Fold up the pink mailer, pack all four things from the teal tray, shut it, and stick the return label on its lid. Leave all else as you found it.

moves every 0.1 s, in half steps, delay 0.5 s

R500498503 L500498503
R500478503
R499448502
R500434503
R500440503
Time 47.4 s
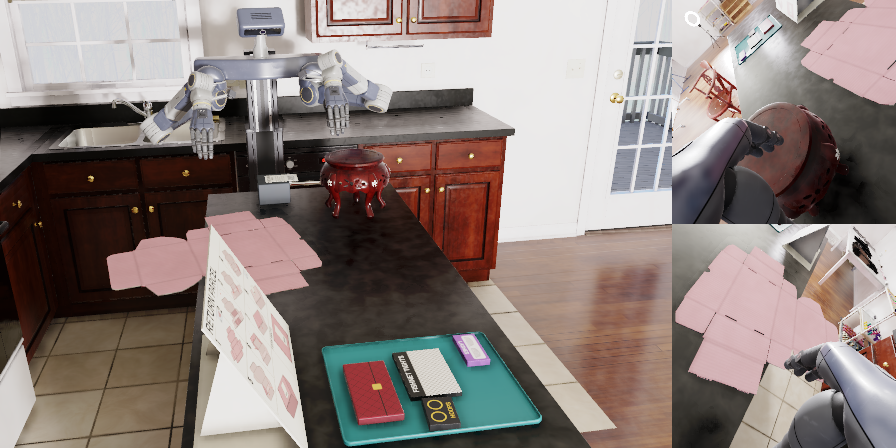C522 R393636760500600500516500401096t515488623i521606624m504606625r487607622l472604602e333630818 L495622780500600500484500599096t515512623i521394624m504394625r487393622l472396602e539611854

R500454503
R500470503
R499484502
R497492503
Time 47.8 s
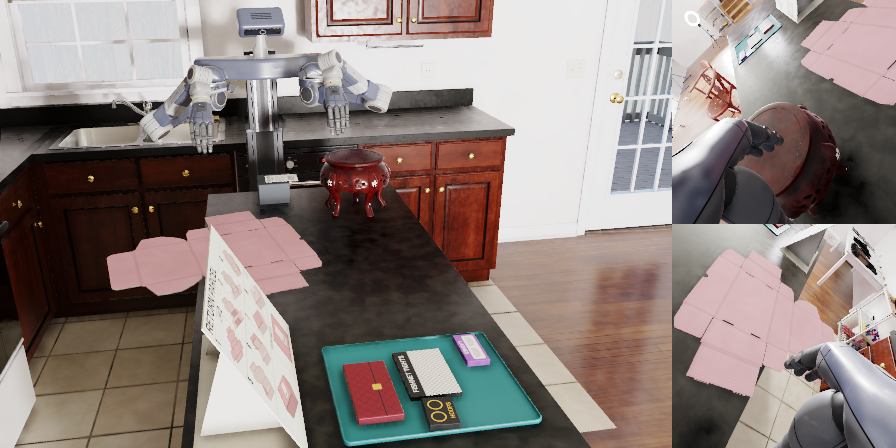C522 R393627760500600500516500401096t515488623i521606624m504606625r487607622l472604602e335624816 L496622780500600500484500599096t515512623i521394624m504394625r487393622l472396602e539611854

hold
hold
hold
hold
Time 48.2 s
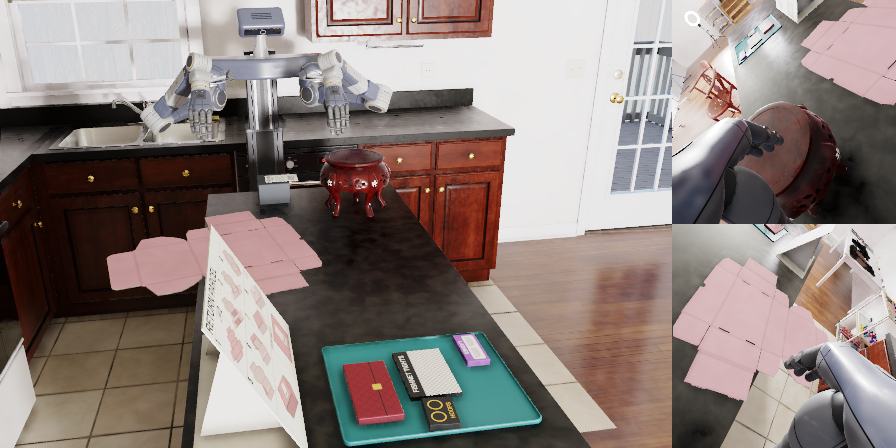C522 R394620760500600500516500401096t515488623i521606624m504606625r487607622l472604602e337619814 L496622780500600500484500599096t515512623i521394624m504394625r487393622l472396602e539611854

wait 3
R499498504
R499488504e496486502 L499488502e498490499
R499472502e497470500 L499472502e500474497
R499458502e501460498 L499458504e498464496
R499452504e504456498 L499452504e498460496
R499454504e503458500 L500456503e498458496
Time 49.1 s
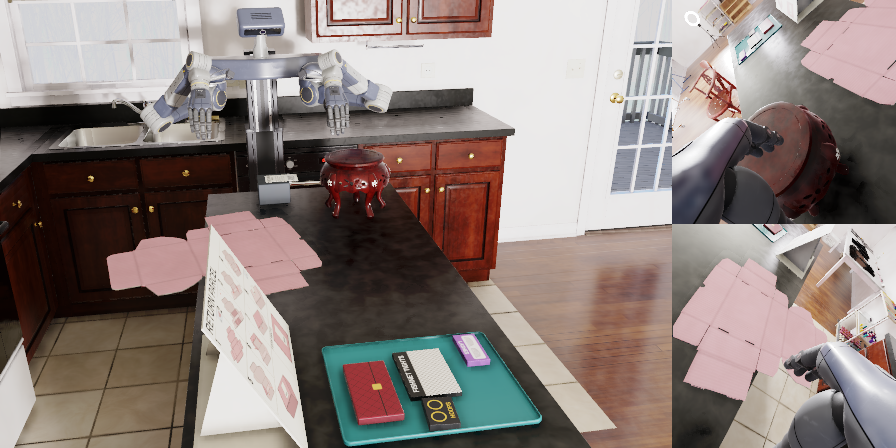C522 R393619760500600500516500401096t515488623i521606624m504606625r487607622l472604602e337619814 L496622780500600500484500599096t515512623i521394624m504394625r487393622l472396602e539611854

R500456503e501458498 L499456502e500456497
R502458501e501458498 L499458502e498458496
R500460503e501460498 L500460503e500462497
R500464503e500466500 L500464503e500464500
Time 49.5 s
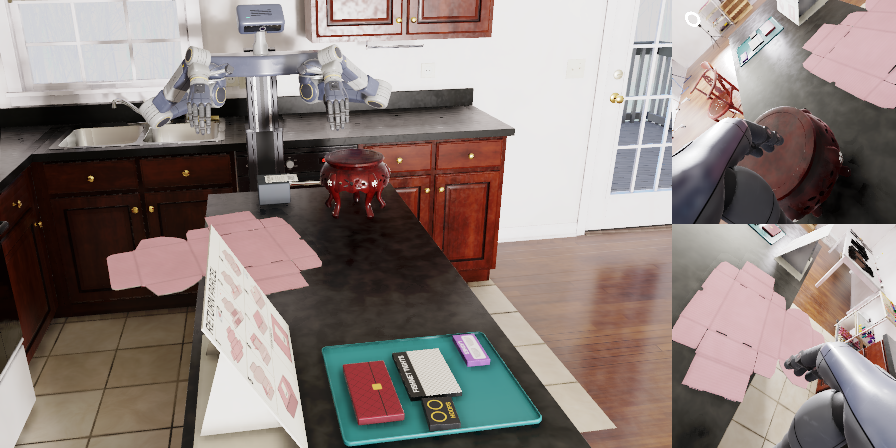C522 R393612760500600500516500401096t515488623i521606624m504606625r487607622l472604602e336610814 L495615780500600500484500599096t515512623i521394624m504394625r487393622l472396602e539604854

R499476502e499474502 L500476503e502472501
hold
hold
R500500503
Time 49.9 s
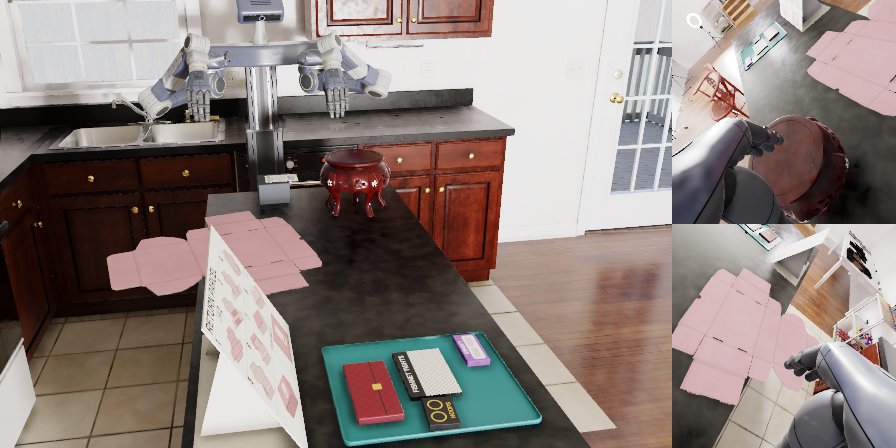C522 R393603760500600500516500401096t515488623i521606624m504606625r487607622l472604602e336601814 L495606780500600500484500599096t515512623i521394624m504394625r487393622l472396602e539594854

L499496502
hold
B500501500
B501506500
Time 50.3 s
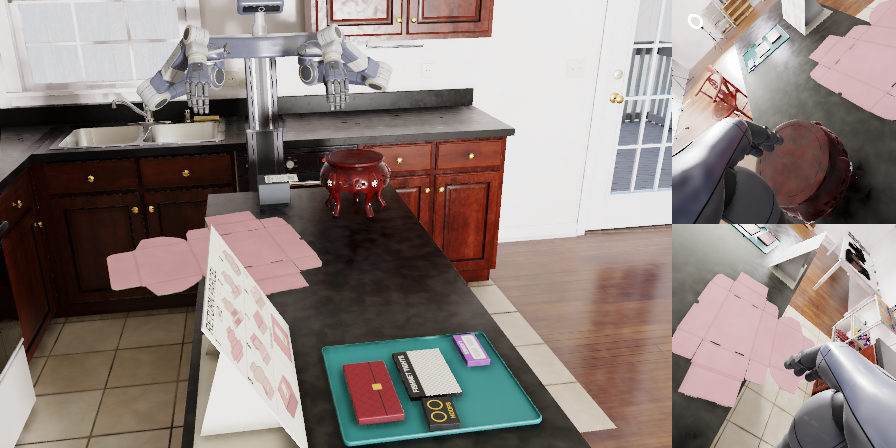C522 R393599760500600500516500401096t515488623i521606624m504606625r487607622l472604602e336598815 L496602780500600500484500599096t515512623i521394624m504394625r487393622l472396602e539591854

B501514500
B502523499
B503530499
B504537500
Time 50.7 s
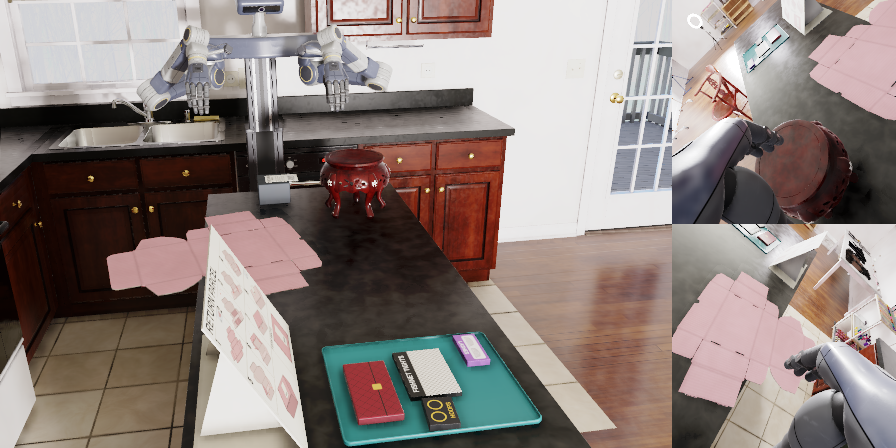C522 R393599760500600500516500401096t515488623i521606624m504606625r487607622l472604602e336598814 L495602780500600500484500599096t515512623i521394624m504394625r487393622l472396602e539591854

B505544500
B505550499
B505554498
B506558499
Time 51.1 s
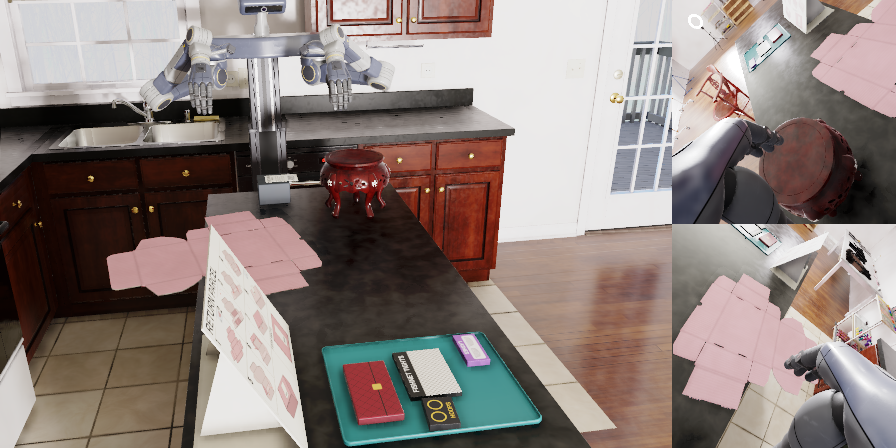C522 R399599760500600500516500401096t515488623i521606624m504606625r487607622l472604602e345597815 L501602780501600500484500599096t515512623i521394624m504394625r487393622l472396602e548591854

B506561499
B506563499
B506564499
B507564499
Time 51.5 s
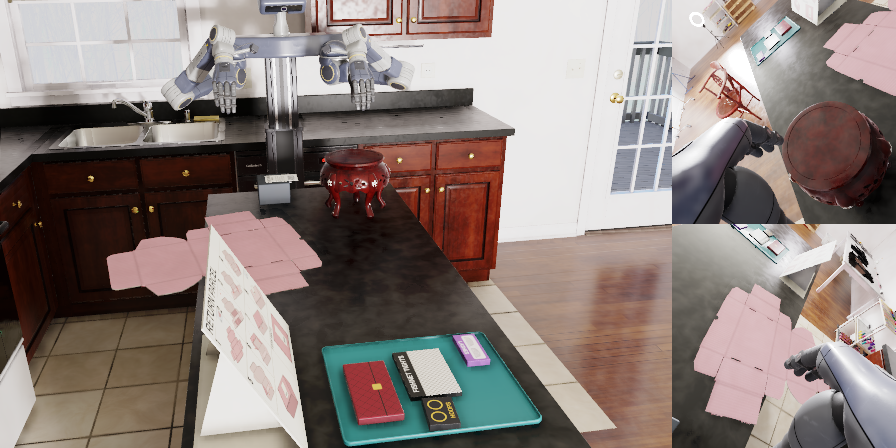C522 R420599761500600500516500401096t515488623i521606624m504606625r487607622l472604602e367597817 L523602781500600500484500599096t515512623i521394624m504394625r487393622l472396602e570591855

B507562498
B506560498
B506557499
B505553499
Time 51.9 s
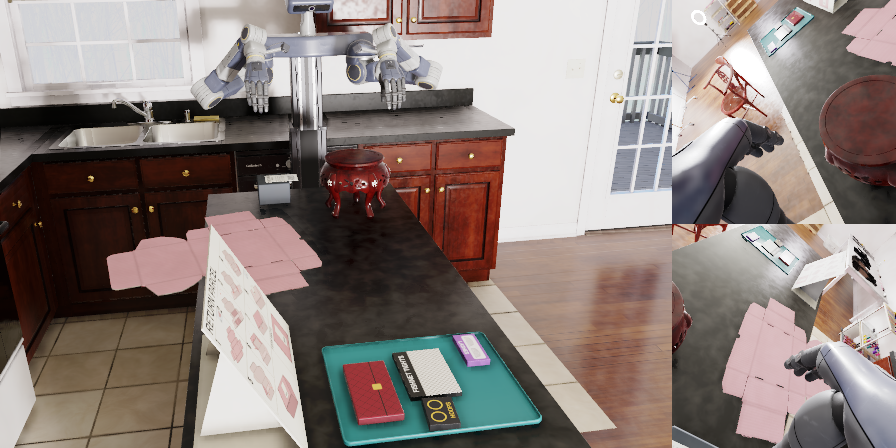C522 R447599763500600500515500401096t515488623i521606624m504606625r487607622l472604602e394598819 L550602782500600500485500599096t515512623i521394624m504394625r487393622l472396602e598591856

B505548499
B504542499
B504535500
B503527500
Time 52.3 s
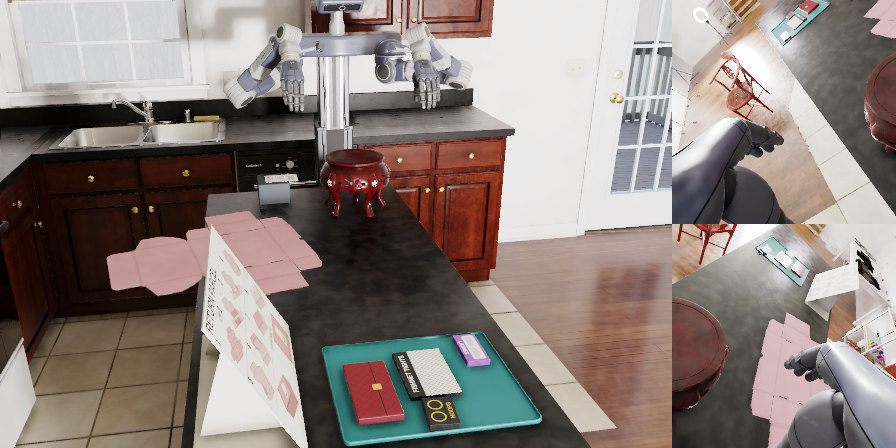C522 R475599765500600500515500401096t515488623i521606624m504606625r487607622l472604602e421597820 L577602783500600500485500599096t515512623i521394624m504394625r487393622l472396602e625591857

B502520500
B501512499
B500505499
B500503496
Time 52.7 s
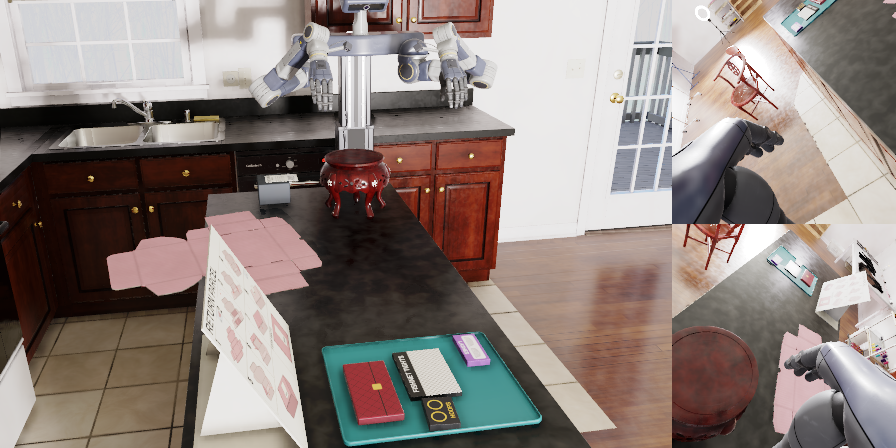C522 R496599766500600500515500401096t515488623i521606624m504606625r487607622l472604602e440597821 L598602784500600500485500599096t515512623i521394624m504394625r487393622l472396602e644591858

B500507489
B500513480
B500518472
B501523465
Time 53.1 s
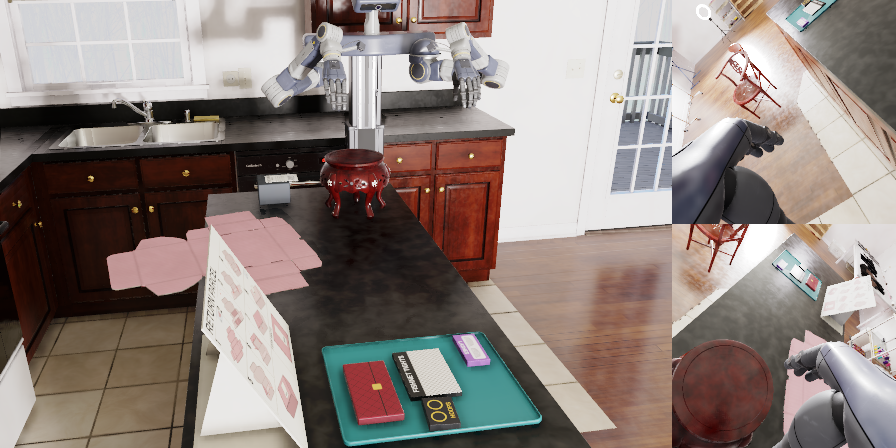C522 R503599766500600500514500401096t515488623i521606624m504606625r487607622l472604602e446598822 L605602784500600500486500599096t515512623i521394624m504394625r487393622l472396602e649590858

B501528459
B501532452
B502536446
B503539440
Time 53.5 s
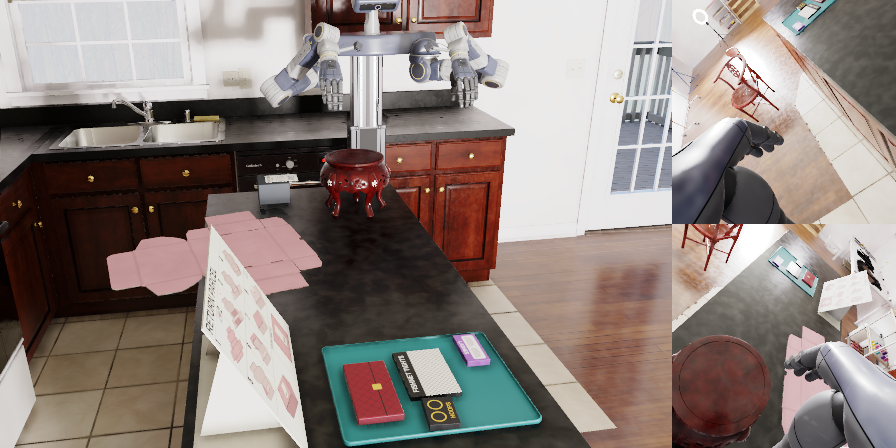C522 R499599768500600500511500401096t515488623i521606624m504606625r487607622l472604602e446597825 L602602783500600500489500599096t515512623i521394624m504394625r487393622l472396602e650591855

B503542435
B503545431
B503548428
B503550424
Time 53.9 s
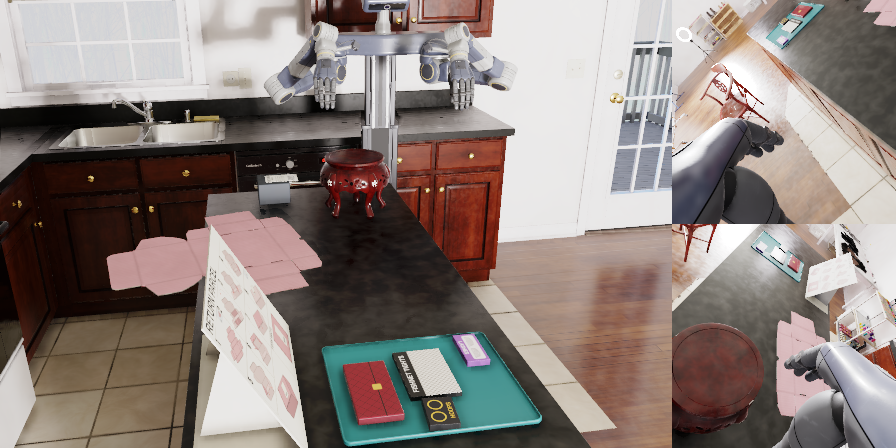C522 R493599775500600500496500400096t515488623i521606624m504606625r487607622l472604602e448597842 L597602775500600500503500600096t515512623i521394624m504394625r487393622l472396602e655591837

B503552421
B504553420
B504553419
B504553419
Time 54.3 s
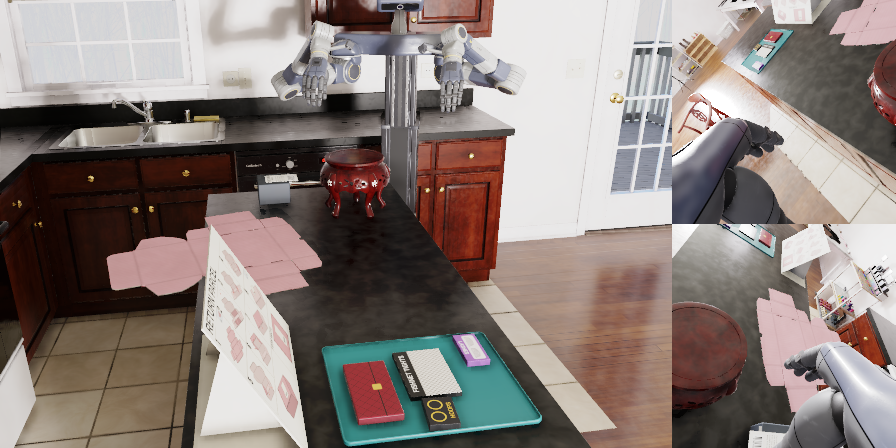C522 R485599787500600500476500403096t515488623i521606624m504606625r487607622l472604602e455598862 L587602765500600500524500597096t515512623i521394624m504394625r487393622l472396602e656591813

B504553419
B504552420
B504551422
B504549426
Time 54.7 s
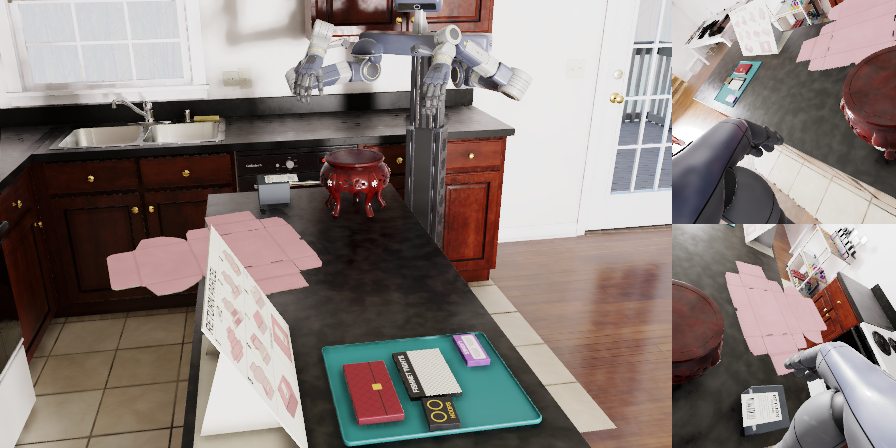C522 R480599801500600500456500410096t515488623i521606624m504606625r487607622l472604602e464598879 L574602758500600500544500590096t515512623i521394624m504394625r487393622l472396602e653591793

B503547429
B502544433
B502541438
B502537443
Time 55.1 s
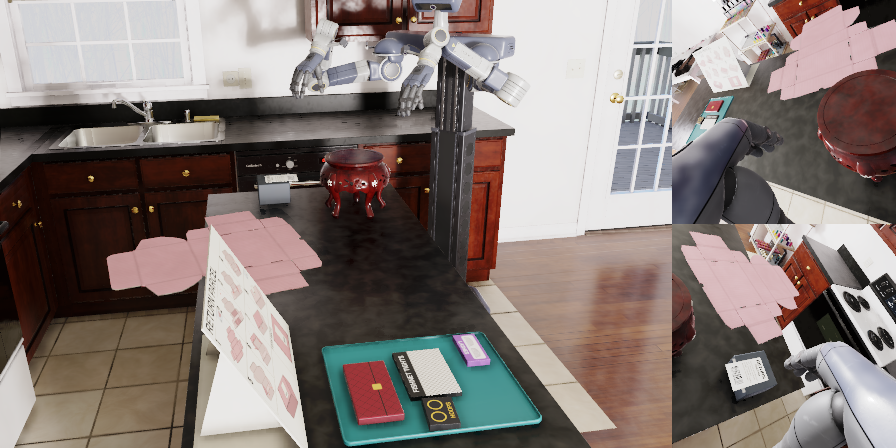C522 R477599820500600500433500426096t515488623i521606624m504606625r487607622l472604602e486598901 L556602753500600500567500574096t515512623i521394624m504394625r487393622l472396602e639591762

B502533448
B502529455
B501525462
B500521469
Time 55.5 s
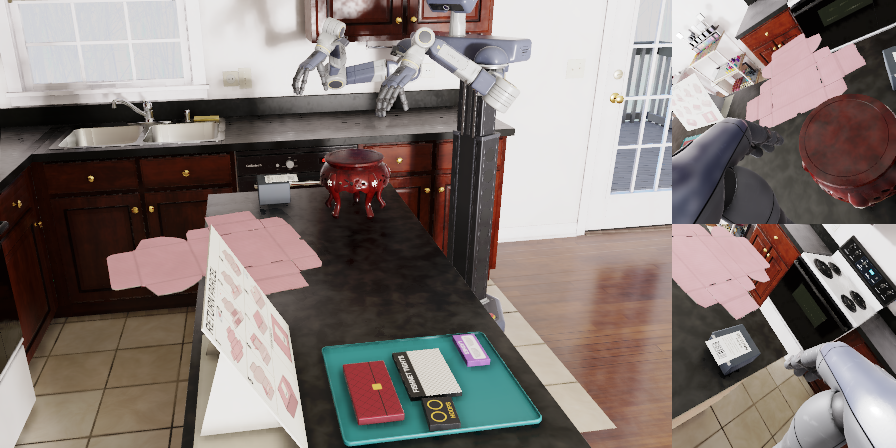C522 R479599835500600500418500442096t515488623i521606624m504606625r487607622l472604602e505598912 L541602752500600500582500558096t515512623i521394624m504394625r487393622l472396602e625591744

B500516476
B500511484
B500505492
B501504496
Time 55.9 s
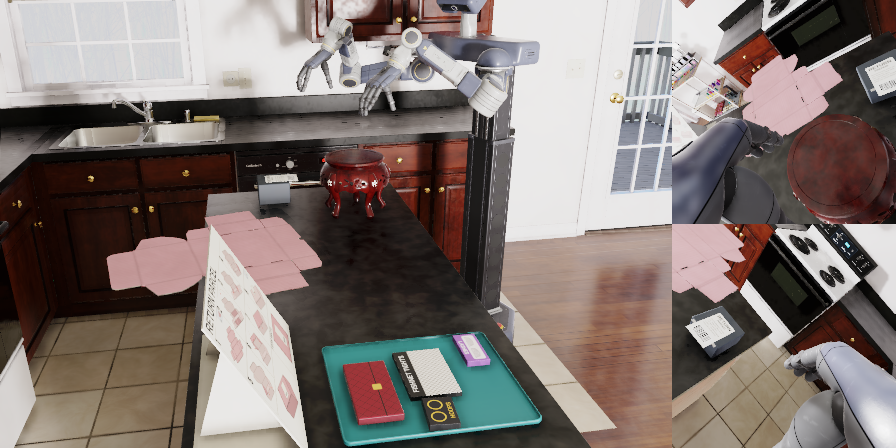C522 R481599845500600500410500456096t515488623i521606624m504606625r487607622l472604602e518598917 L531602754500600500590500545096t515512623i521394624m504394625r487393622l472396602e613591734

B502509495
B503520489
B504531483
B506540478
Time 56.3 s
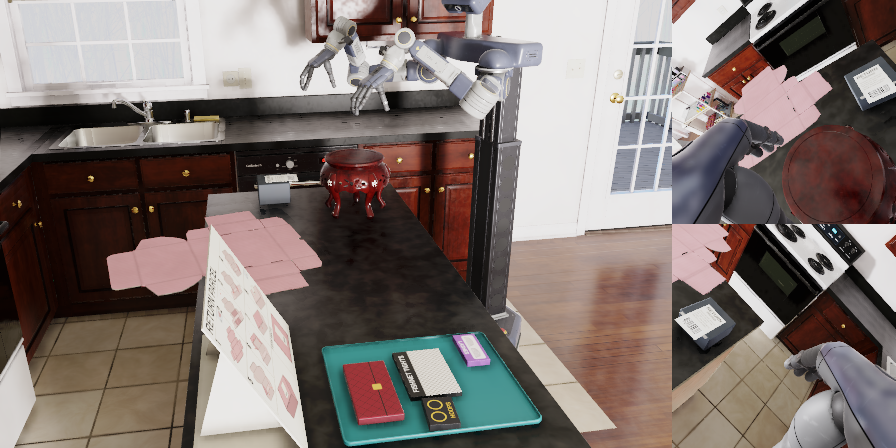C522 R484599849500600500408500462096t515488623i521606624m504606625r487607622l472604602e523597918 L527602755500600500592500539096t515512623i521394624m504394625r487393622l472396602e609591730

B508548475
B509554471
B510557468
B510559467
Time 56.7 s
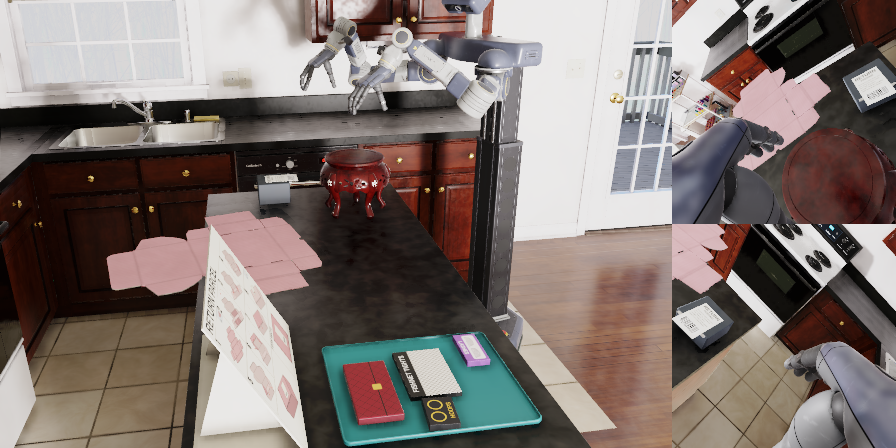C522 R484599850500600499407500464096t515488623i521606624m504606625r487607622l472604602e527597914 L525601754500600499593500536096t515512623i521394624m504394625r487393622l472396602e607591723

B510560467
B510558468
B509555470
B508550473
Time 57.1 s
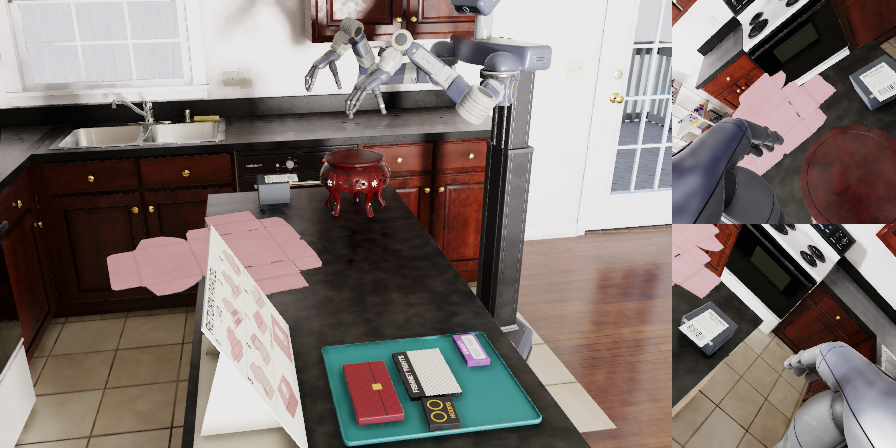C522 R489599838500600500404500472096t515488623i521606624m504606625r487607622l472604602e538597900 L522602739500600500596500528096t515512623i521394624m504394625r487393622l472396602e600591703

B507543476
B506534481
B504524486
B502514492
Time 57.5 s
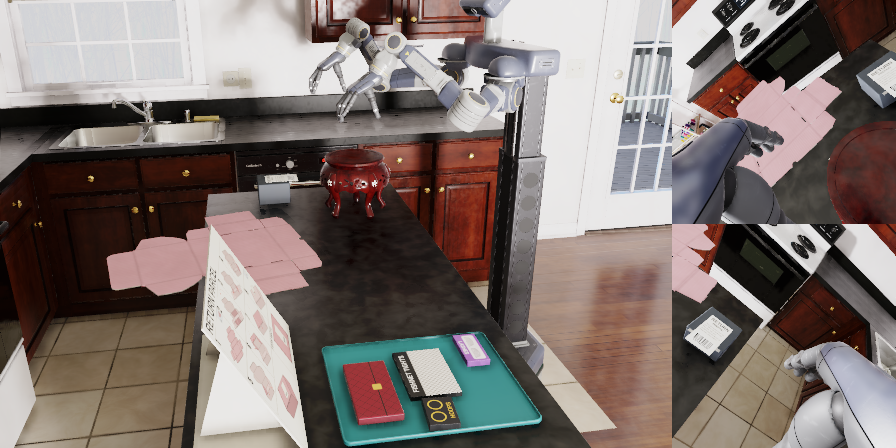C522 R494599827500600500402500482096t515488623i521606624m504606625r487607622l472604602e548597884 L516602725500600500598500519096t515512623i521394624m504394625r487393622l472396602e590591681

hold
hold
hold
hold
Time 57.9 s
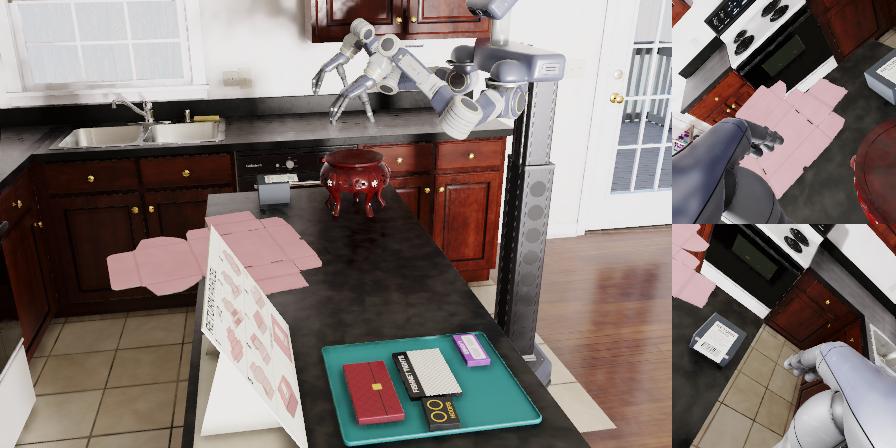C522 R496599818500600500401500488096t515488623i521606624m504606625r487607622l472604602e553598873 L511602715500600500599500512096t515512623i521394624m504394625r487393622l472396602e583590669

hold
hold
B500502500
B500508500
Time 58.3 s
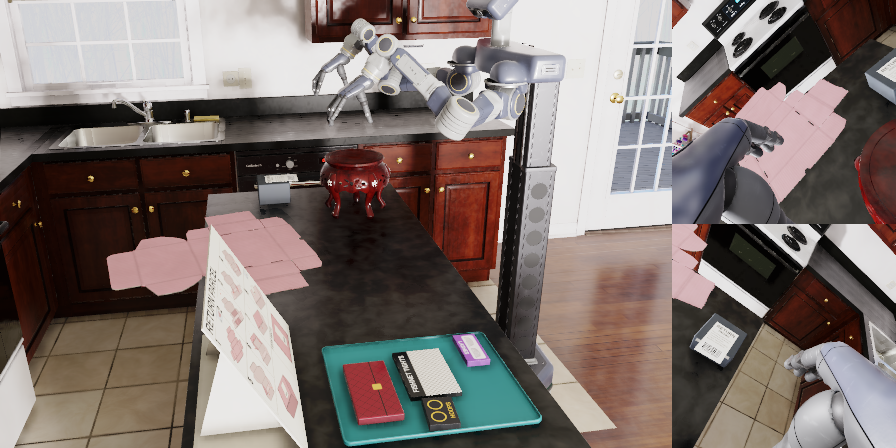C522 R496599818500600500401500489096t515488623i521606624m504606625r487607622l472604602e554598873 L511602715500600500599500511096t515512623i521394624m504394625r487393622l472396602e582590668

B500515500
B500522499
B499529499
B499536500
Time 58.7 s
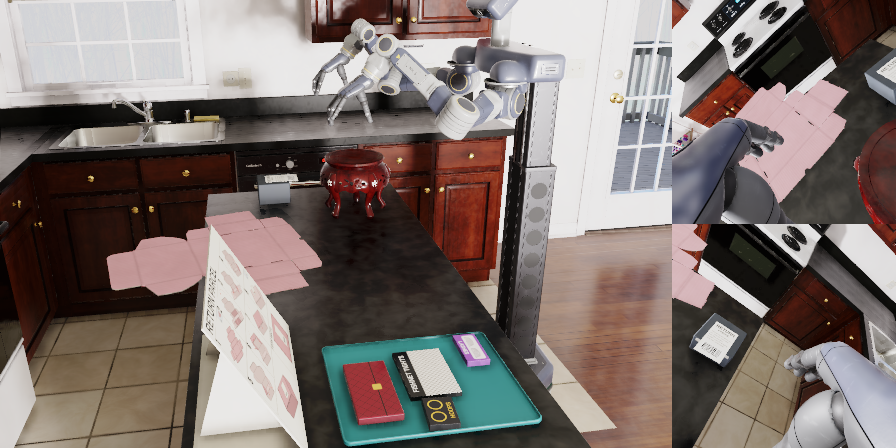C522 R496599818500600500401500489096t515488623i521606624m504606625r487607622l472604602e554597872 L511602715500600500599500511096t515512623i521394624m504394625r487393622l472396602e583591667

B500541500
B500546499
B499551499
B499555499
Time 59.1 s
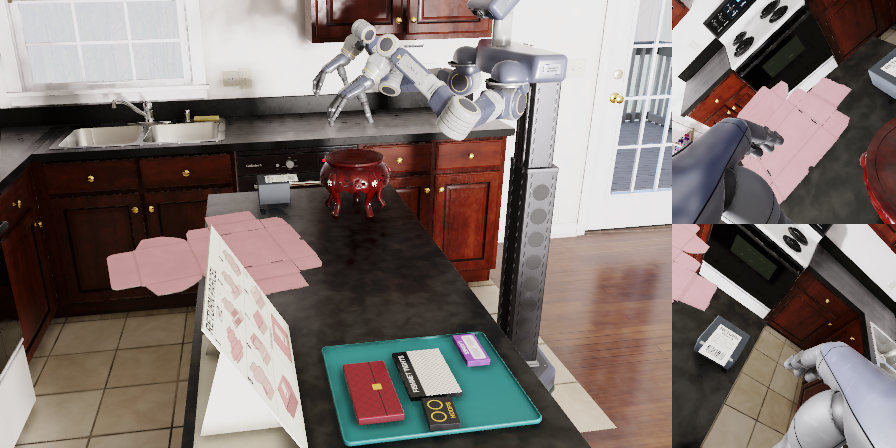C522 R497599814500600500401500489096t515488623i521606624m504606625r487607622l472604602e554597867 L511602711500600500599500511096t515512623i521394624m504394625r487393622l472396602e583591662

B499558499
B499562499
B499564499
B500565499
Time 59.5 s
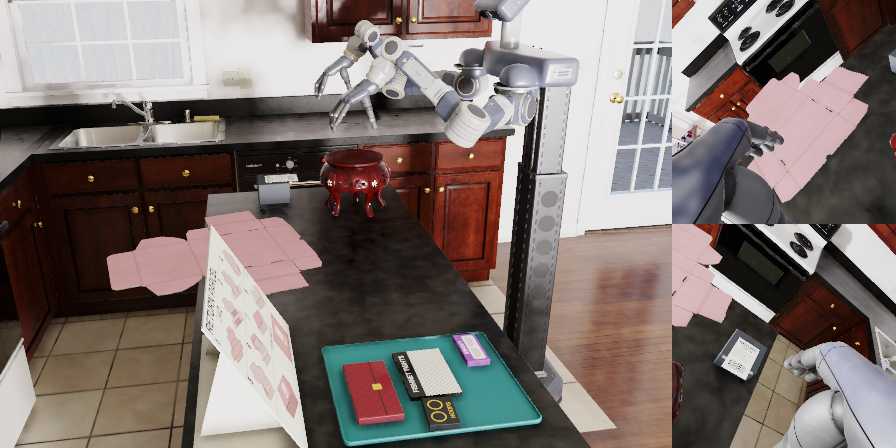C522 R499599792500600500401500489096t515488623i521606624m504606625r487607622l472604602e558597843 L514602689500600500599500511096t515512623i521394624m504394625r487393622l472396602e586591638

B500566499
B499566499
B499565499
B499563500
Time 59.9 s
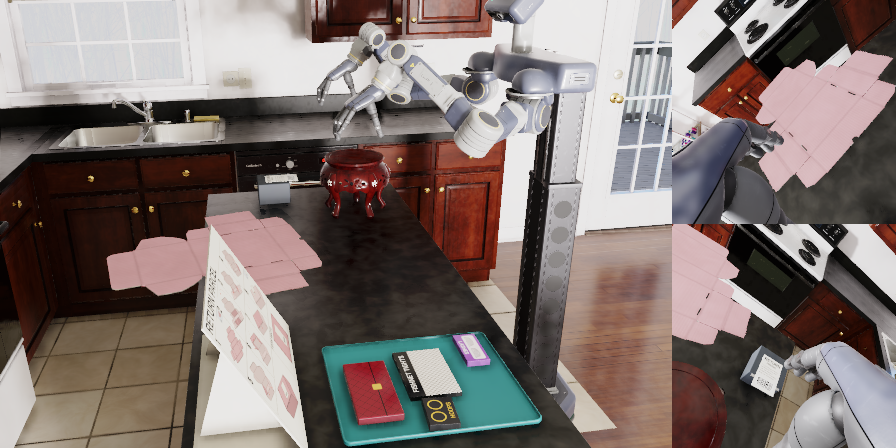C522 R503599766500600500401500490096t515488623i521606624m504606625r487607622l472604602e561597816 L517602663500600500599500510096t515512623i521394624m504394625r487393622l472396602e589591611

B499561500
B499558499
B500554499
B500550499
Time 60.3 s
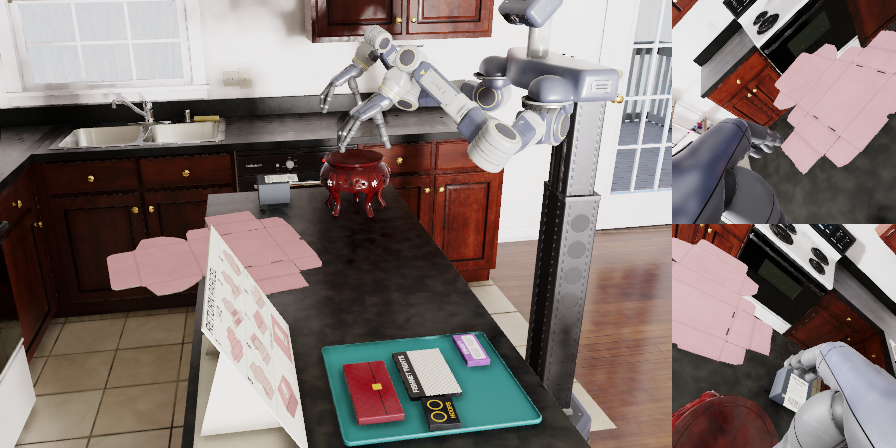C522 R506599737500600500400500490096t515488623i521606624m504606625r487607622l472604602e565597788 L519602634500600500600500510096t515512623i521394624m504394625r487393622l472396602e591591582

B500545499
B499539499
B499533500
B500527500
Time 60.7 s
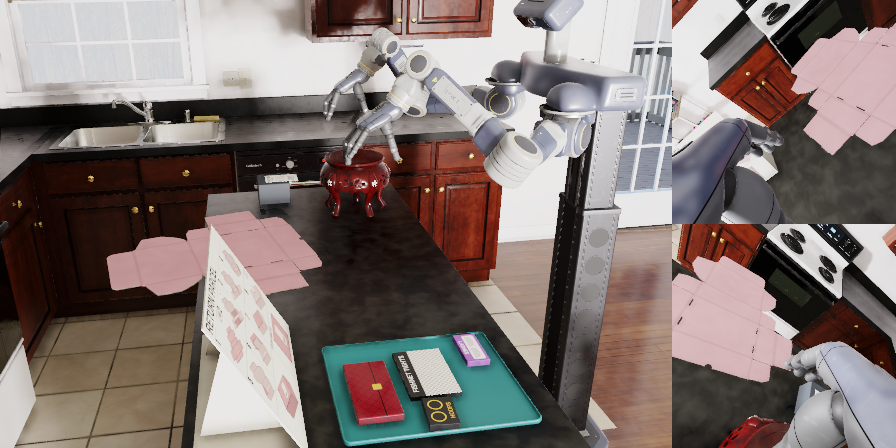C522 R509599713500600500400500490096t515488623i521606624m504606625r487607622l472604602e567597768 L522602610500600500600500510096t515512623i521394624m504394625r487393622l472396602e594591562

B500520500
B500513499
B500506500
hold
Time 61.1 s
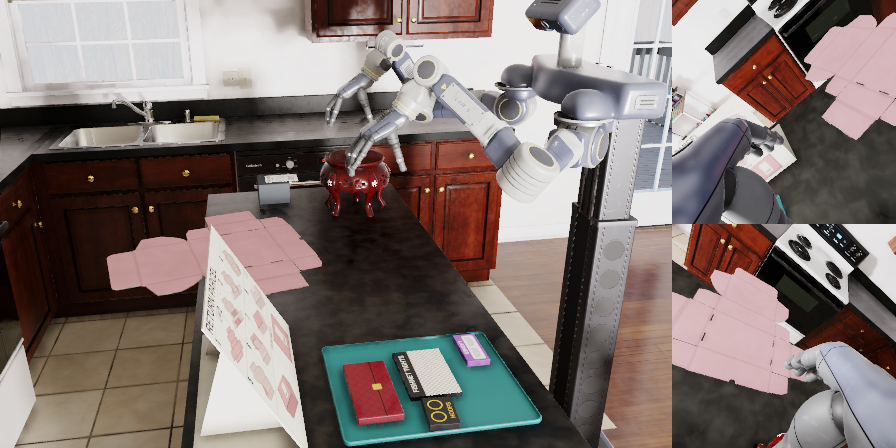C522 R511599691500600500400500491096t515488623i521606624m504606625r487607622l472604602e570597744 L524602588500600500600500510096t515512623i521394624m504394625r487393622l472396602e596591539

hold
hold
hold
hold
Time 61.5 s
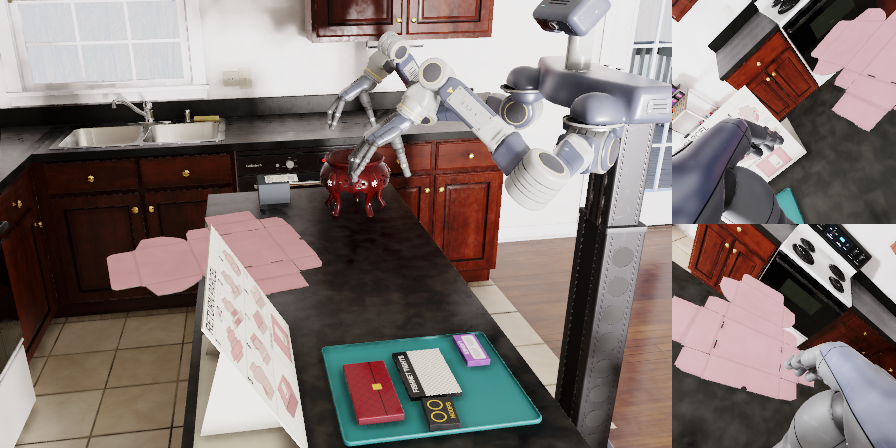C522 R512599684500600500400500491096t515488623i521606624m504606625r487607622l472604602e570598738 L525602581500600500600500509096t515512623i521394624m504394625r487393622l472396602e596591533

hold
hold
hold
R473524504499502504500t500501501i500499501m500498500r500498500l500499501 L482520534501504506500t500499500i500501500m500502500r500502500l500501501
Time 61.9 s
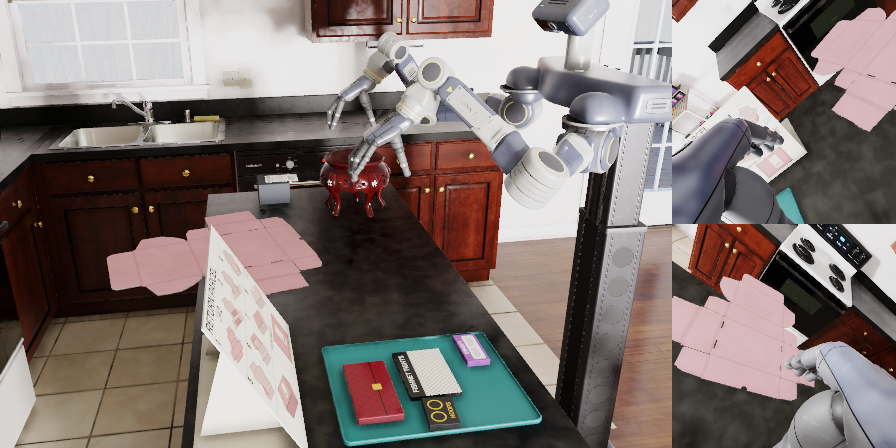C522 R512599685500600500400500491096t515488623i521606624m504606625r487607622l472604602e570597738 L525602582500600500600500510096t515512623i521394624m504394625r487393622l472396602e596591533

R444550508499504510500t500505501i500495501m500495500r500495500l500497502 L461542566501510511500t500496501i500505501m500505500r500505500l500503502
R431562508499504510500i500494501m500495500r500495500 L449552577500512513500t500495501i500506501m500505500r500505500
R431560508499504510500t500508501i500493501m500495500r500495500l500497501 L449552577501510511500t500492501i500507501m500505500r500505500l500503501e465524536
R434558507500504513500t500507500i500495500m500495500r500495500l500497502 L453550575501510511500i500506500m500505500r500505500l500503502
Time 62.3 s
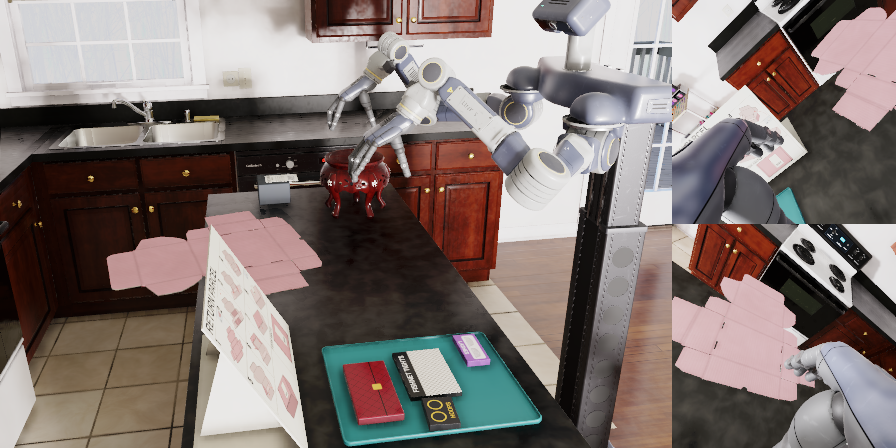C522 R512599684500600500400500490096t515488623i521606624m504606625r487607622l472604602e570597738 L525602581500600500600500510096t515512623i521394624m504394625r487393622l472396602e596591533

R437556507500504513500t500506500i500495500m500495500r500495500l500499501 L457548574501510514500t500495500i500505500m500505500r500505500l500501501
R437556507498504512500t500505500i500496500m500495500r500495500l500501500e497524487 L456548575501510514500t500496500i500504500m500505500r500505500l500499500
R435558506498504512500t500506500i500495500m500495500r500495500l500498501 L453548572501510514500t500495500i500505500m500505500r500505500l500502501
R432558506500504513500t500506500i500496500m500495500r500495500l500496502 L451550574501510514500t500495500m500505500r500505500l500504502e472524547
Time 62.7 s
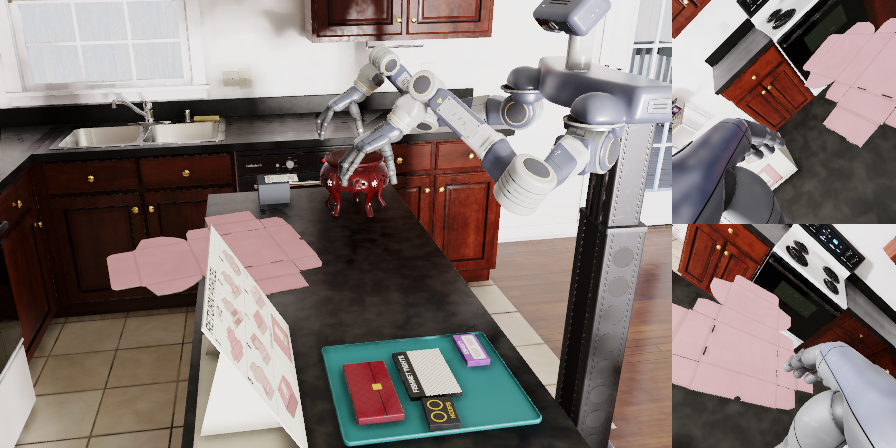C522 R499609685495600500400495493093t515493624i521600625m504602625r488602622l472602604e571605736 L516611594493600501600507503093t515508624i521400625m504399625r488398622l472398604e589596540

R432558506500504513500t500506500i500496500m500495500r500495500 L451550574500510513500t500495500i500504500m500505500r500505500
R434558507500504513500t500505500i500496500m500495500r500495500l501497501 L453550572500512513500t500495500i500505500m500505500r500505500l501503501
R435558506501504511500t500505500i500496500m500495500r500495500l501496502 L453550572503512513500t500495500i500505500m500505500r500505500l501504502
R441560505499504510500t500505500i500496500m500495500r500495500l500497501 L453550572503510513500t500496500i500505500m500505500r500505500l500503501e480522559
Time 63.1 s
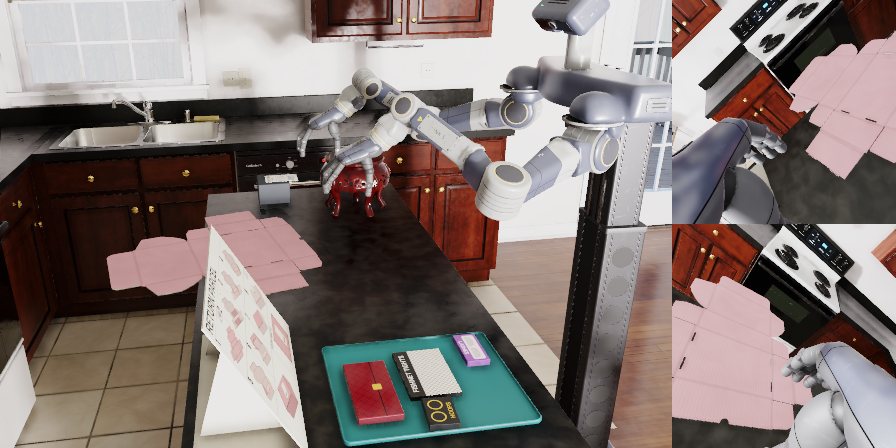C522 R484622687487599499401487496078t515501624i521593626m504595625r488595622l472600605e571611734 L505622611484599502599516495079t515500624i521407626m504405625r488405622l472400605e582603549

R449564505499504510500t500504500i500495500m500495500r500495500l500494502 L455552569501510514500t500496500i500505500m500505500r500505500l500506502e481520560
R463570503498504509500t500504500m500495500r500495500l500491501 L463560557501508511500t500496500i500505500m500505500r500505500l500509502e488526555
R479578501t500504500i500495500m500495500r500495500l500492501 L471570544501506508500t500496500i500505500m500505500r500505500l500508501e494532547
R492582501500502503500t500504500i500495500m500495500r500495500l500494500 L484582526t500496500i500505500m500505500r500505500l500505500e503538534
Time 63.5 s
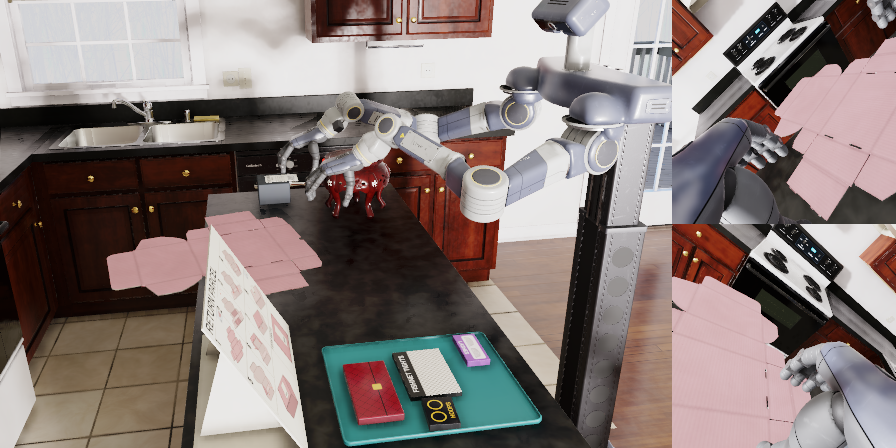C522 R468636688479598500402479499065t515508624i521588626m504589625r488589622l472595607e569616728 L493634628476597504596525486067t515494624i521413625m504411625r488411621l472405607e576608561

R501586498t500503500i500495500m500495500r500495500l500495500 L494592508502500504500t500496500i500505500m500505500r500505500l500504500e509544523
R504580498t500503500i500495500m500495500r500495500l500495500 L498592499t500496500i500505500m500505500r500505500l500505500e513544519
R504570498t500503500i500495500m500495500r500495500l500495500 L503588497t500496500i500505500m500505500r500505500e513538519
R504556498t500504500i500495500m500495500r500495500l500495500 L504574498t500496500i500505500m500505500r500505500l500504500
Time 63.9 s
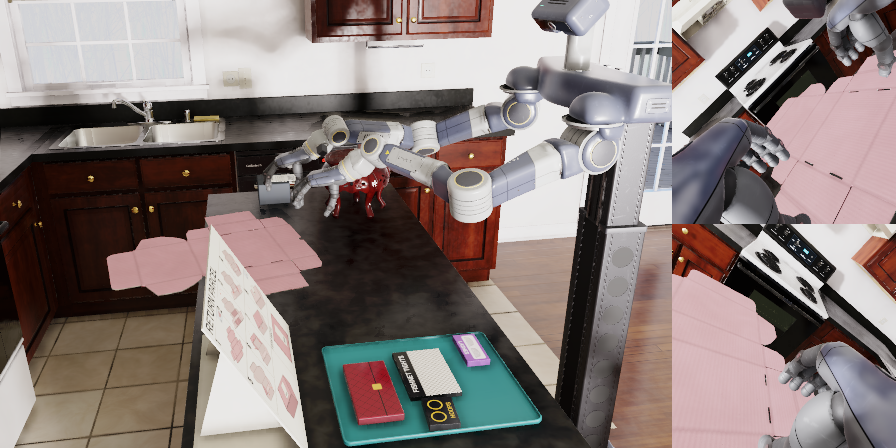C522 R458651689474596500404474501055t515513624i521582625m504583625r488582622l473586609e568621722 L483647642469595506593532480056t515489624i521419625m504417625r488417621l473414609e573614573

R503544500t500504500i500495500m500495500r500495500l500495500 L503558497t500496500i500505500m500505500r500505500l500504500
R503530500t500504500i500495500m500495500r500495500l500495500 L504540498t500496500i500505500m500505500r500505500l500504500
R504518498t500504500i500494500m500495500r500495500l500495500 L504522498t500496500i500505500m500505500r500505500l500504500
Rt500504500i500494500m500495500r500495500l500495500 L503510497t500495500i500505500m500505500r500505500l500505500
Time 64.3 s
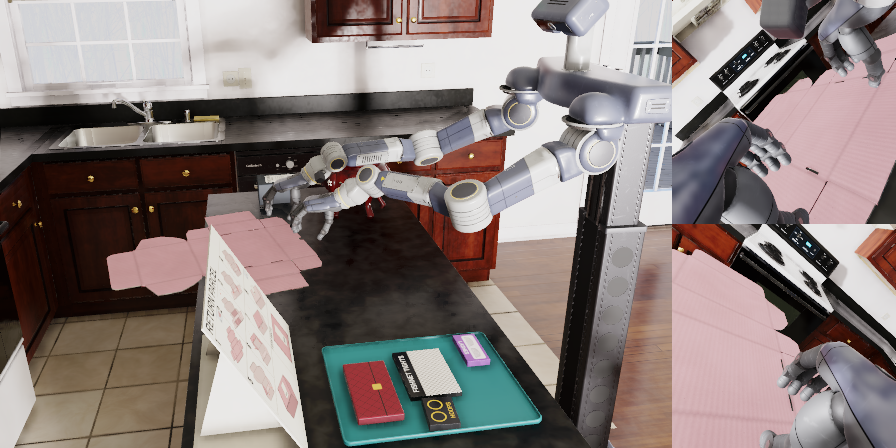C522 R457668690473596500404473502046t515516624i521577626m504577625r488577622l472580609e570626719 L481664645467594507592534479046t515485624i521425625m504423625r488423622l472419609e575621576

Rt500504500i500494500m500495500r500495500l500495500 Lt500495500i500505500m500505500r500505500l500505500
Rt500504500i500494500m500495500r500495500l500495500 Lt500495500i500506500m500505500r500505500l500505500
Rt500504500i500494500m500495500r500495500l500495500 L503496500t500495500i500506500m500505500r500505500l500505500
Rt500504500i500494500m500495500r500495500l500495500 Lt499495500i500506500m500505500r500505500l500505500
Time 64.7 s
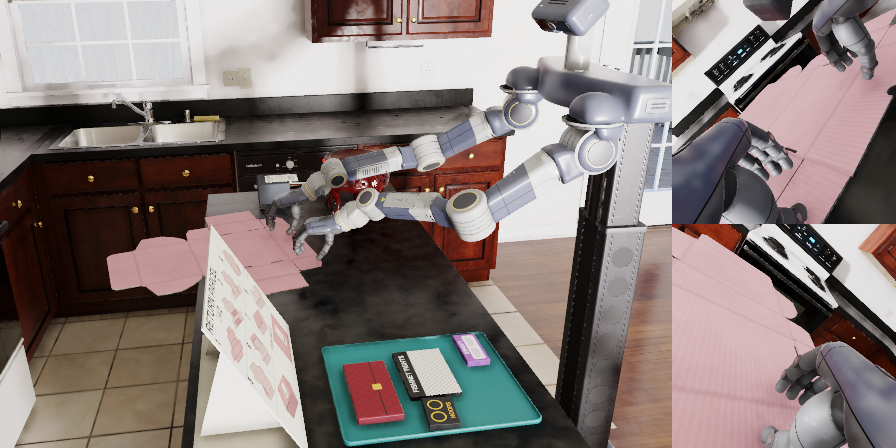C522 R457679690473596500404473502033t515521624i521570626m504570625r488570622l472573609e570629716 L481679645467594507592534479034t515480624i521432625m504430625r488430622l472425609e578627580

R504498498t500505500i500494500m500495500r500495500l500495500 Lt499495500i500506500m500505500r500505500l500505500
Rt500505500i500494500m500495500r500495500l500495500 L504496498t500495500i500506500m500505500r500505500l500506500
Rt500505500i500494500m500495500r500495500l500495500 Lt500495500i500506500m500505500r500505500l500506500
Rt499505500i500495500m500495500r500495500l500495500 L504496498t500495500m500505500r500505500l500506500
